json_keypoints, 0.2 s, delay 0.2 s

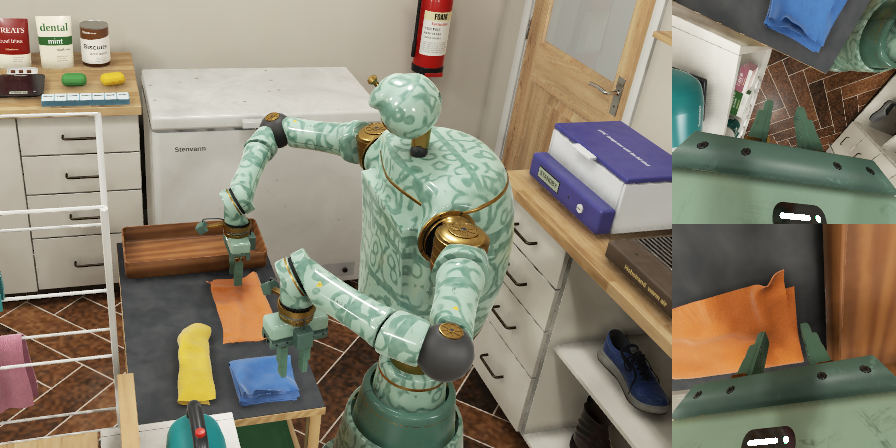R 416 -229 27, 0 4 -100, 2 -100 -4, 45. L 402 296 169, 0 0 -100, -98 -17 0, 31. Base. Camera 712 1371 1132, -28 -82 -50, -96 28 8
{"right": {"points": [415.8, -233.4, 146.5, 415.8, -196.2, 27.8, 416.9, -261.6, 25.4]}, "left": {"points": [402.3, 296.1, 289.3, 376.9, 291.4, 169.4, 426.9, 300.2, 169.2]}, "base": [0.0, 0.0, 0.000]}

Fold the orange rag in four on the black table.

{"right": {"points": [415.9, -233.8, 136.6, 416.1, -196.6, 17.9, 417.1, -262.0, 15.5]}, "left": {"points": [402.3, 296.0, 289.3, 376.9, 291.3, 169.4, 427.0, 300.1, 169.2]}, "base": [-0.1, 0.0, 0.000]}
